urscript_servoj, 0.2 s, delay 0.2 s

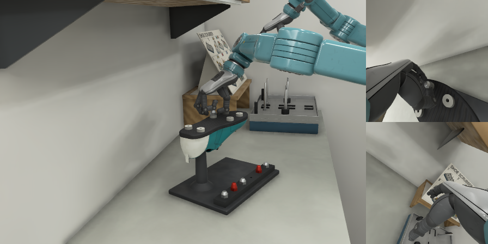R joints 118 41 -71 99 78 -98 55, 532 -195 353, 0 0 -100, 100 0 0, 96, tips 15 -12 123, 21 106 124, 4 106 125. L joints 117 29 -103 87 69 -95 102, 603 213 195, 0 0 -100, -69 -72 0, 14, tips 17 -26 107, 18 -67 108, 6 -44 74. Torso joints 273. Base. Camera 197 1125 470, 47 -84 -28, -88 -48 -5
servoj([2.0634, 0.7226, -1.2476, 1.7285, 1.3600, -1.7184, 0.9533]) # right
rq_move(0) # right
set_thumb([0.015, -0.012, 0.123]) # right
set_index([0.021, 0.106, 0.124]) # right
set_middle([0.004, 0.106, 0.125]) # right
servoj([2.0337, 0.5074, -1.7977, 1.5234, 1.2107, -1.6537, 1.7743]) # left
rq_move(217) # left
set_thumb([0.017, -0.026, 0.107]) # left
set_index([0.018, -0.067, 0.108]) # left
set_middle([0.006, -0.044, 0.074]) # left
set_torso([0.273])
set_base([0.000, 0.000, 0.0000])

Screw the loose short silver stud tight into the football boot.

servoj([2.0346, 0.5087, -1.7974, 1.5257, 1.2103, -1.6525, 1.7710]) # left
rq_move(235) # left
set_thumb([0.017, -0.028, 0.106]) # left
set_index([0.018, -0.061, 0.108]) # left
